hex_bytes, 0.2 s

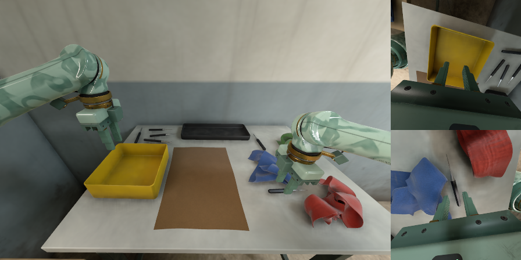R 282 365 262, 0 100 0, 3 0 -100, 32. L -253 244 326, -1 100 0, 0 0 100, 33. Base. Head 0 32. Camera 1244, 0 52 85, 100 0 0

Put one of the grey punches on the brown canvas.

7FF80682F800800800BC9800800800800800800B34800800800800800
